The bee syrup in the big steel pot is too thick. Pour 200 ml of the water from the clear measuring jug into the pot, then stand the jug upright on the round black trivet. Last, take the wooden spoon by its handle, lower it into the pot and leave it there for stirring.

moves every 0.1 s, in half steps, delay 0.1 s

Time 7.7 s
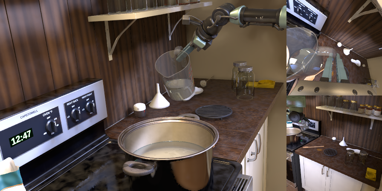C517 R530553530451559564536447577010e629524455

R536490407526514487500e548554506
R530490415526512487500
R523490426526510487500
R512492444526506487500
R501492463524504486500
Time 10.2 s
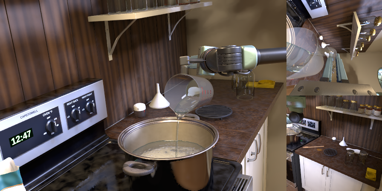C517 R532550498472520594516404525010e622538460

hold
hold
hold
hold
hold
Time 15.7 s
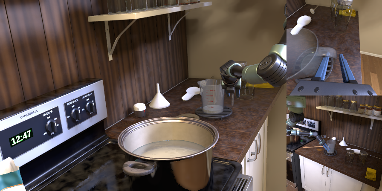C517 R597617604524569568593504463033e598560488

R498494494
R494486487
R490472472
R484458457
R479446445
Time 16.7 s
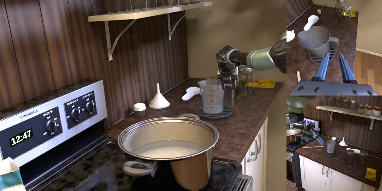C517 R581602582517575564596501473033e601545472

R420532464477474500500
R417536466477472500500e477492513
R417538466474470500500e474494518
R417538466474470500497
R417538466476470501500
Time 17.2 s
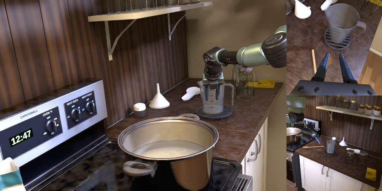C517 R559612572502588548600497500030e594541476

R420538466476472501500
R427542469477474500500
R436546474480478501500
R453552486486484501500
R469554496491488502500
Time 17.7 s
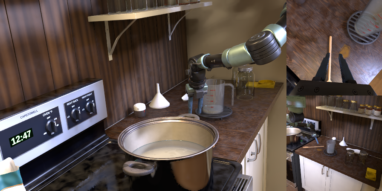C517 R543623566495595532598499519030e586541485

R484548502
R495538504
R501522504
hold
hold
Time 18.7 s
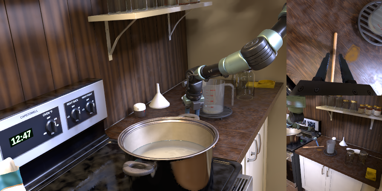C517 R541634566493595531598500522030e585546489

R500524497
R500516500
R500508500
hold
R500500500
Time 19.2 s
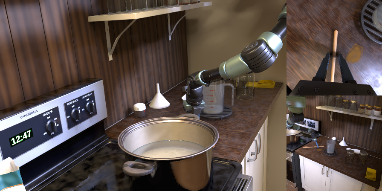C517 R541638566493595531598500522030e586548490

R501500502500500500471
hold
R500500500
hold
hold
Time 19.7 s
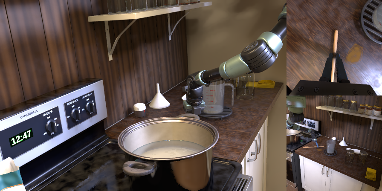C517 R541638566493595531598500522011e586548490

R500494500
R500486500
R500472500
R500460500
R499454498
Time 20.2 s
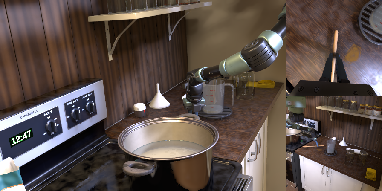C517 R541632566493595531598500522011e585545488

R500460500
R500476500
Re500502500
hold
hold
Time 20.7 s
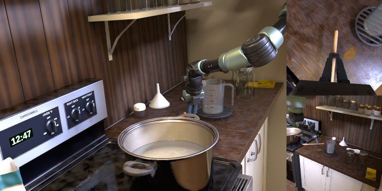C517 R541627566493595531598500522011e585543487

R500488500
R500472500
R500450500
R500428500
R500410500
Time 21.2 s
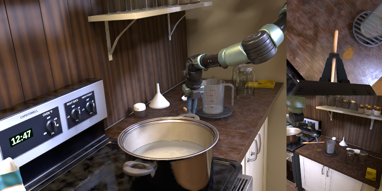C517 R541616566493595531598500522011e584538484

R500400500
R499398498
R494402492500498500500e497458487
R484418477500494500500
R476438460503488500500
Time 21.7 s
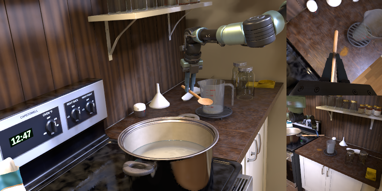C517 R539590563492595530597500524011e583526480

R462462439506484501500
R449480423507480502500
R443488415507476502500
R440492412505476503500
R442494411505476503500
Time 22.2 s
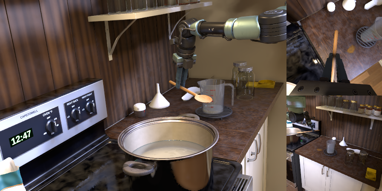C517 R526584543484593534591500542011e592524471

R442492411505474503500
R439492410507474505500
R439494410507476505500
R441494409504476505500
R439492410504474505500
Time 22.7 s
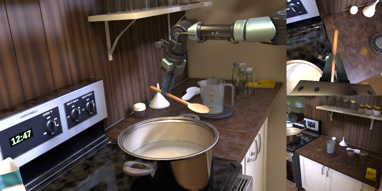C517 R508582516472590534577500564011e597525467

R438492409505474506500
R438492409505474506500
R439492410505474506500
R438492412503476508500
R444498417505476509500
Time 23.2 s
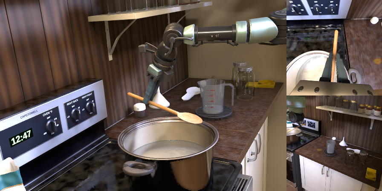C517 R491580491459586531560500580011e594525470

R455506424506478511500
R475524436508484514500
R495538448511490517500
R514554463512494521500
R526566475514498524500
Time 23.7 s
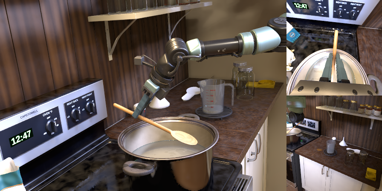C517 R488588477445577532550500586011e598534469

R529568482513500523500
R529564485509500518500
R523558487506500511500
R518552488505500506500
R517544492
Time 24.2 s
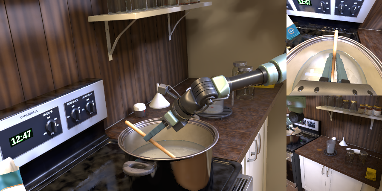C517 R496606473434564539550500586011e608549471

R512536493
R506524495499498498500
R504516499
hold
hold
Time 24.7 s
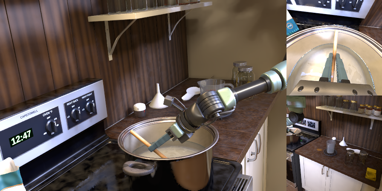C517 R497610472433564538549500587011e608552473

R498502501499502498500
hold
hold
R498502501500500500519
hold
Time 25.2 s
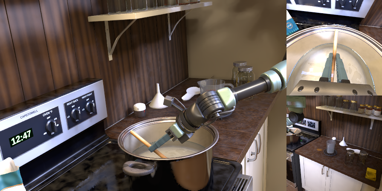C517 R497610472434564538550500587012e608551473

hold
hold
R502498499
R505494496
R511490494
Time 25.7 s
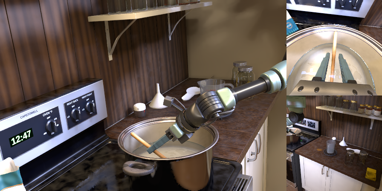C517 R498610472434565538550500587030e609551472

R520480489
R527470486
R534458485
R540446489
R541434493
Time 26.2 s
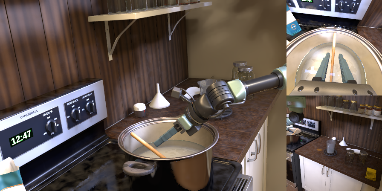C517 R505601468434565538550500587030e619550467

R540428499
R540428502
R537432504e539484485
R528442503
R520458502
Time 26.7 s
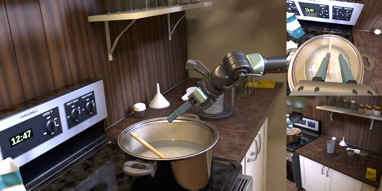C517 R515582469434565538550500587030e631545462

R510478500
hold
R500500500
hold
hold
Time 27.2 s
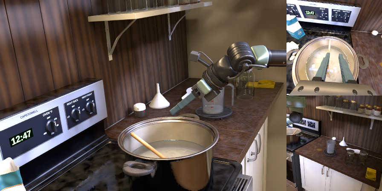C517 R517579469434565538550500587030e632544461

hold
hold
hold
hold
hold
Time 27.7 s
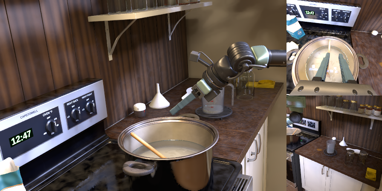C517 R517579469434565538550500587030e632544461

hold
hold
hold
hold
hold
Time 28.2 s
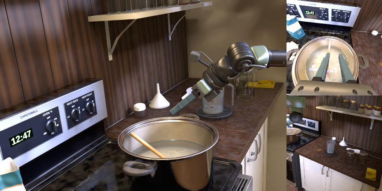C517 R517579469434565538550500587030e632544461

hold
hold
hold
hold
hold
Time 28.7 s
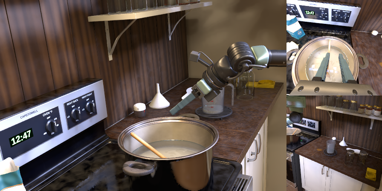C517 R517579469434565538550500587030e632544461

done
